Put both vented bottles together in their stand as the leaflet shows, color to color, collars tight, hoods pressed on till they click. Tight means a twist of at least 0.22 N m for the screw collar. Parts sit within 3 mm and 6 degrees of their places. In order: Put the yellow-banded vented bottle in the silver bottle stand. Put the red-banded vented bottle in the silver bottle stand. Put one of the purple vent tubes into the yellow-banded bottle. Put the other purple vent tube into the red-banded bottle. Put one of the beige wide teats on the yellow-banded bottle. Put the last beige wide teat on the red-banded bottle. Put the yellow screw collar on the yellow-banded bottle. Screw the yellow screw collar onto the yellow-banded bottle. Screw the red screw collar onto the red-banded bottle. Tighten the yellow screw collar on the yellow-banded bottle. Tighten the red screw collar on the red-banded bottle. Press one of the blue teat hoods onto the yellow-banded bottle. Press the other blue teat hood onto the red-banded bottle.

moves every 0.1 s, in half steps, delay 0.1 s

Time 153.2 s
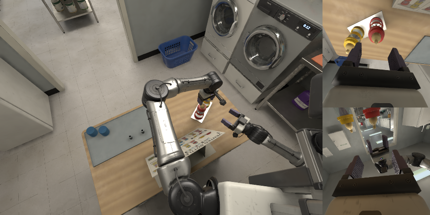C560 R588691344428506569431500428074e687698265 L560696371500600500420500441069e489628337

R507480494e510490500 L500500500500474500500
hold
hold
hold
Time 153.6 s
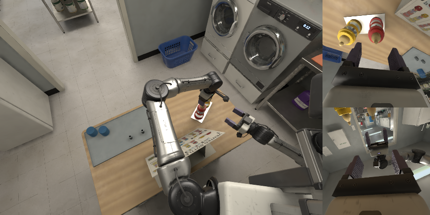C560 R589689344428505569431500428074e688696265 L560696371500600500427500432069e489628337

hold
L479504497500500500511
L453508493500498500500
L423512488500496500500
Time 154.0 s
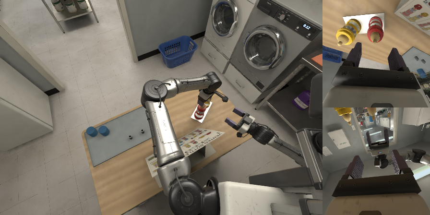C560 R589689344428505569431500428074e688696265 L556696370500600500427500431069e485628336

L404514484500494500500
L392516481500494500500e410500460
L390516479500494500500e411498454
L390516481498492500500e414500449
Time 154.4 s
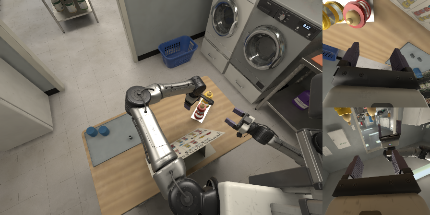C560 R589689344428505569431500428074e688696265 L537699367500600500430500429080e471629330

L390516481498492500500
R500500500 L389516482500492500500
L389516482500492500500
L390518479500492500500e431506436
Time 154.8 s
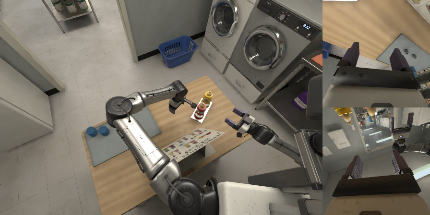C560 R589689343428505569431500428074e689697266 L511703363501600500435500424080e449631316

L390516479500492502500e439502437
L390516481500492502500e443502434
L390518481498492500500e447508433
L389516482500492500500e452510431
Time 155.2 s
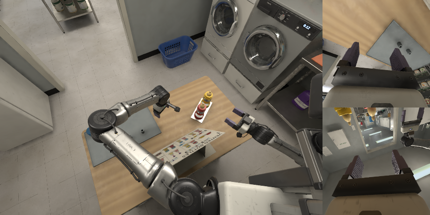C560 R589689343428505569431500428074e688696265 L488707359500600500439500421080e437631301

L389516482500490500500e457508434
L389516482500490500500
L390516481500492500500
L390518481500492500500
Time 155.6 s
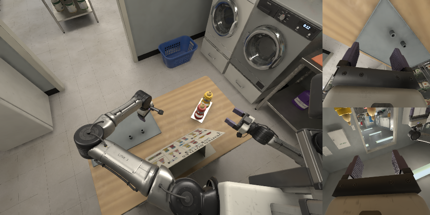C560 R589689344428505569431500428074e688696265 L467709355500600500444500417080e430633291

L390516481500492502500
L390516481500492502500
L389516482500492500500
L389516482500492500500
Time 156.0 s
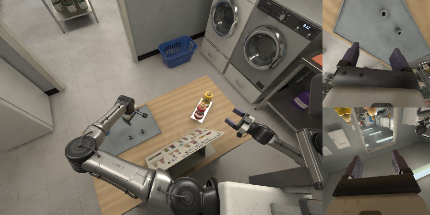C560 R589689343428505569431500428074e688696265 L441713351500600500449500414080e424635278

L390516481500492500500
L390516481500492502500
L390516479500492502500
L390516481500492500500
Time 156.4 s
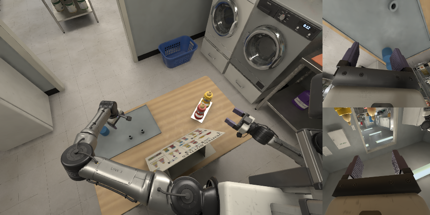C560 R589689343428505569431500428074e688696265 L418717347500600500454500411080e423636273

L392518481500492500500
L397522484500494502500
L410528485500496502500e508506531
L440532490500496502500
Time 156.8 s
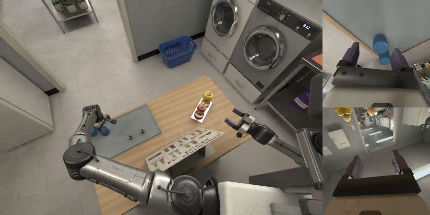C560 R589689343428505569431500428074e688696265 L398721343500600500458500409080e423637274

L467532498
L487530497
L498522499
L500514500500500500500
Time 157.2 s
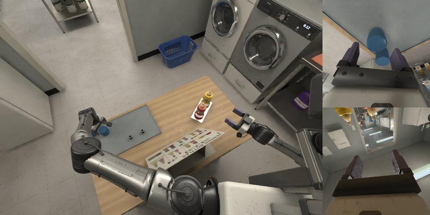C560 R589689344428505569431500428074e688696265 L392727342500600500459500409080e426639280

L500510502
hold
hold
hold
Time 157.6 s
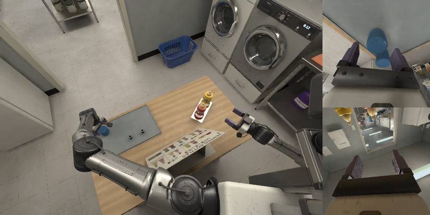C560 R589689344428505569431500428074e688696265 L392729342500600500459500409080e426640282

L502526500
L504552499
L504566499
L502564500
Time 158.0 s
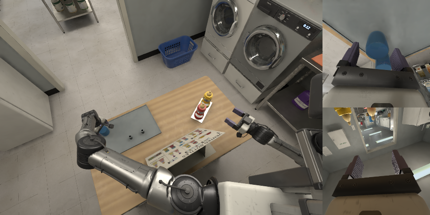C560 R589689344428505569431500428074e688696265 L392737342500600500459500409080e429645286

L500554500500498500500
L500542500
L500524500
hold
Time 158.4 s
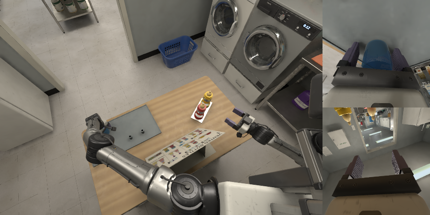C560 R589689344428505569431500428074e688696265 L392746342500600500460500408080e432651289

hold
L498498500500500500460
L500500500500500500460
L500500500500500500460
hold
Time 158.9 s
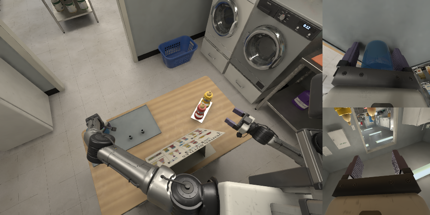C560 R589689344428505569431500428074e688696265 L392747342500600500460500408080e432652290

hold
L500500500500500500460
L500500500500500500460
L500500500500500500490
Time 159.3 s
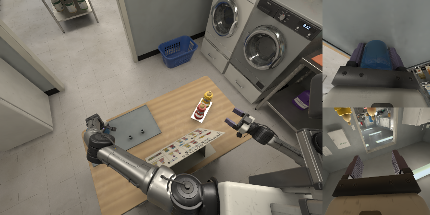C560 R589689344428505569431500428074e688696265 L392746342500600500460500408059e432652290

L500500500500500500490
L500500500500500500490
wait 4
L500480500
L504458501
L525440508
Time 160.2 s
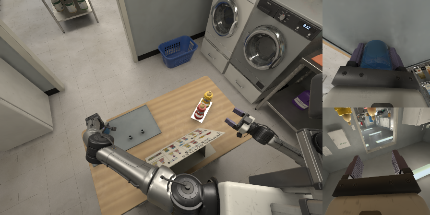C560 R589689344428505569431500428074e688696265 L393742342500600500460500408059e430648288

L553436516
L582448523e482454476
L597464526e491464488
L604474530e498480499
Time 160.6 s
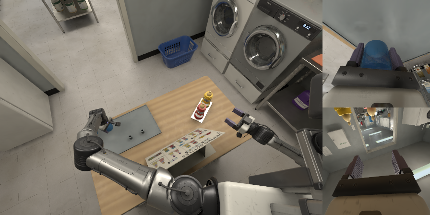C560 R589689343428505569431500428074e688696265 L405732346500600500460500408059e427640282

L604476530
L604476530
L604476530
L604476530
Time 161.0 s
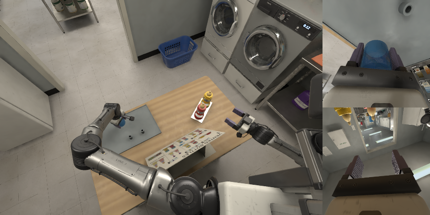C560 R589689343428505569431500428074e688696265 L427727352500600500460500408059e426637283

L604476528
L606476530e518488539
L604476530e524488548
L605474532e526488549
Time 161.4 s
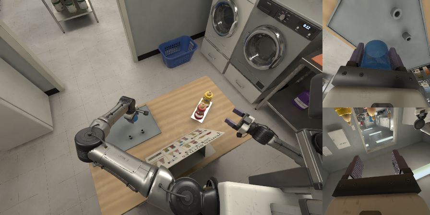C560 R589689343428505569431500428074e688696265 L451721359500600500460500408059e430634291

L604476528e528488549
L604476528
L604476530
L602476531
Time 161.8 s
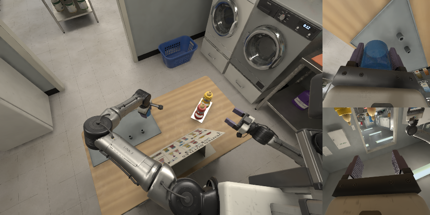C560 R589689343428505569431500428074e688696265 L470717365500600500460500408059e435633299

L604476530
L604476528e553488559
L604476530e560484562
L602476531
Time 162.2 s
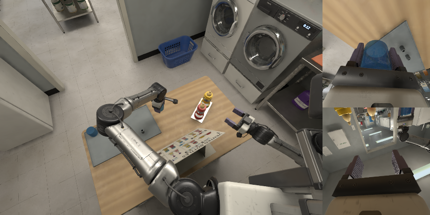C560 R589689344428505569431500428074e688696265 L495711372500600500460500408059e448630315

L604474530
L604476528
L604476530e574492552
L604476530e577486547
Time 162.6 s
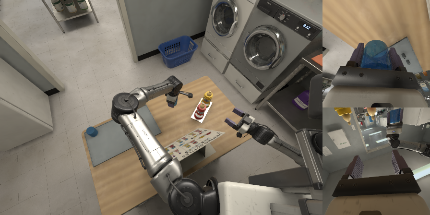C560 R589689344428505569431500428074e688697265 L514707377500600500460500408059e458629323

L604474530
L602476529
L604474530
R500500500 L604476530e590498534
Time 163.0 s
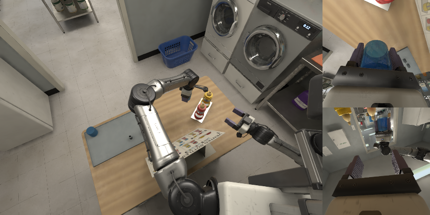C560 R589689343428505569431500428074e688697265 L536701383500600500460500408059e475628332

L604476530e595492528
L604476530
L602478529
L597484528
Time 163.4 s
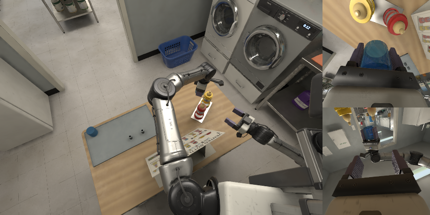C560 R589689344428505569431500428074e688696265 L560696391500600499460500408059e501628340

L586494524
L560510516
L533522510
L512526505
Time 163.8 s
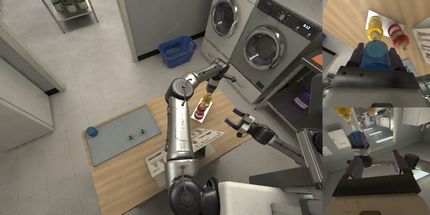C560 R589689344428505569431500428074e688696265 L573696394500600499460500408059e514630340

L504520501
L500512500e502500500
L500508500
L500504500
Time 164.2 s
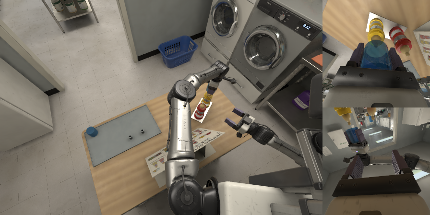C560 R589689343428505569431500428074e688697265 L574700395500600500460500408059e517633340

hold
hold
hold
L500514500
L500530500
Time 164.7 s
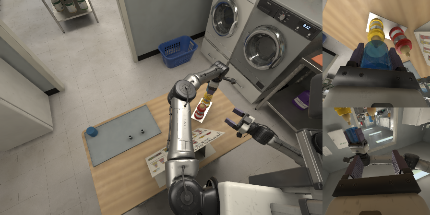C560 R589689344428505569431500428074e688696265 L574701395500600500460500408059e517634340

L501540498
L500540500
L500538500
L500536500
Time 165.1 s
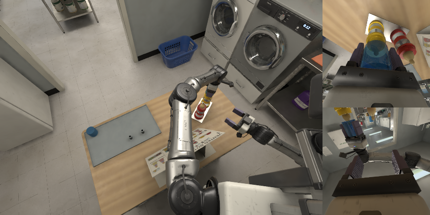C560 R589689344428505569431500428074e688696265 L574710394500600500460500408059e519639340

L500530500
L500528500
L500522500
L500520500
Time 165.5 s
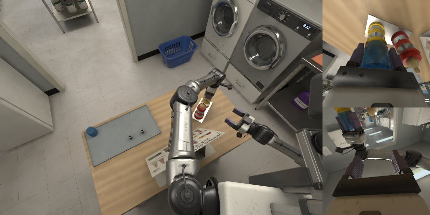C560 R589689344428505569431500428074e688696265 L574715394500600500460500408059e520642340

L500510500
L500506500
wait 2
L500512498
L500518498e508502500
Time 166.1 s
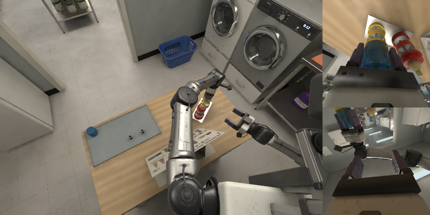C560 R589689344428505569431500428074e688696265 L574716395500600500460500408059e520644339

L500524498e510508500
L500528498
L499528496
L499526496
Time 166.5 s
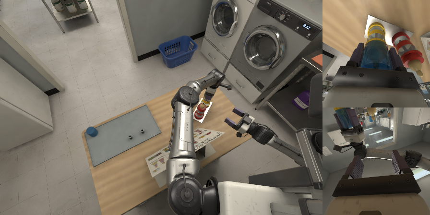C560 R588689344428505569431500428074e688696265 L575716395500600499460499408059e522643339

L499516496
L499506496
L500496498
L500486498
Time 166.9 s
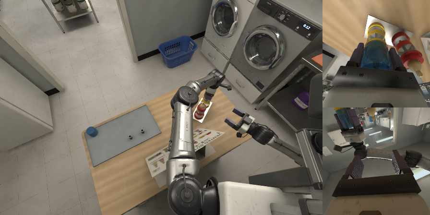C560 R589689343428505569431500428074e688697265 L574716395500600500460500408059e520643339

L500486500
L500492502
hold
hold
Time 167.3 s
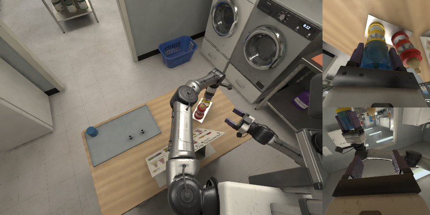C560 R589689343428505569431500428074e688696265 L575715394500600500460500408059e520642340

hold
R500478500 L500502500
R500454500 L500506500
R500426502 L500508500
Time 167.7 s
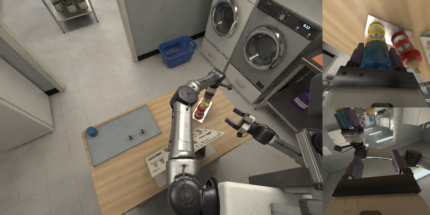C560 R588686343428505569431500428074e689696266 L574715394500600500460500408059e520642340

R500408502 L500508500500500502518
R500400500e513452546
R500412500 L502498500500500500500
R500446498 L500482500
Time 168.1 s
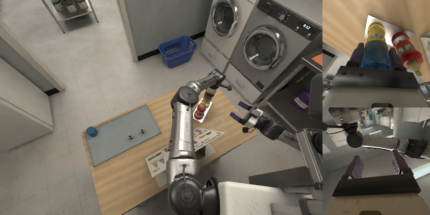C560 R589665344428505569431500428074e692685276 L575716394500600500460500408059e521643339

R500480500 L498464500
R500498500 L500442500
L500426500e486448503
L500418502
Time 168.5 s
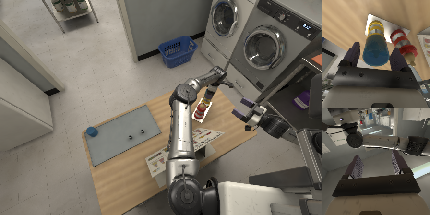C560 R589663343428505569431500428074e693683277 L575705394500600500460500408077e518636340

L500426500
L500456498
L500484498
hold
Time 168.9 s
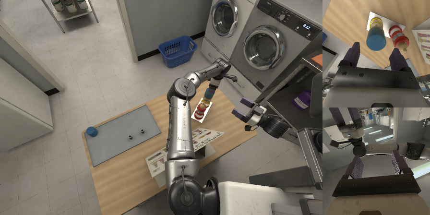C560 R589663344428505569431500428074e693683277 L575695394500600500460500408077e516630340

hold
B500501500
B496507499
B487518498
L496502499 B478531496
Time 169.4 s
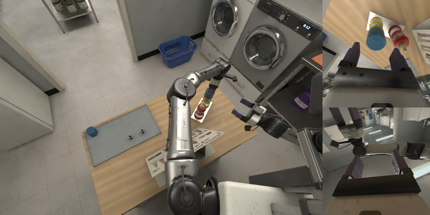C560 R587662343428505569431501428074e689683275 L574695394500600500460500408077e513630339

B472542494
B468547493
B466547494
B469544494
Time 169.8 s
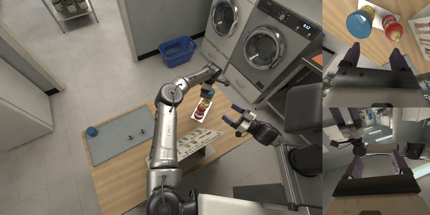C560 R572663334429505570430500429074e675683266 L559695386500600500459500409077e500630332

B474537495
B481526496
B491513498
hold
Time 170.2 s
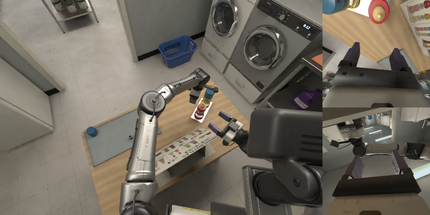C560 R556663325430505571429500430074e659683255 L544695376500600500458500409077e484630324

hold
hold
hold
hold
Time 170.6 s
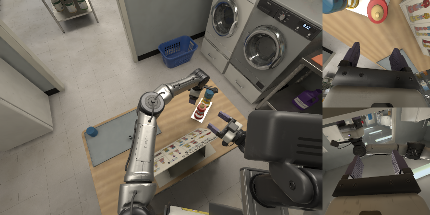C560 R556663325430505571429500430074e658683255 L544695376500600500457500410077e484630324

hold
hold
L478504495500494500494
L454506490500486500500
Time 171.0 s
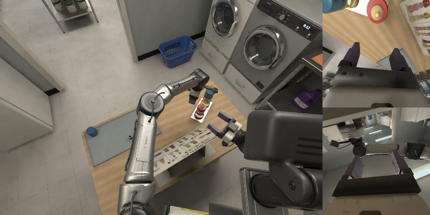C560 R556663325430505571429500430074e658683255 L544695376500600500457500410077e484630324

L425510487500476500500
L409514481500470500500e408486496
L398516479500464500500
L396514478500462500500
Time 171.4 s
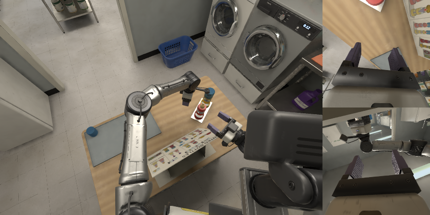C560 R556663325430505571429500430074e658683255 L530697373500600500472500404071e469628324

L396516480498460500500
L400516479498462500500e414492476
L405514480500462500500
L407514479500462500500
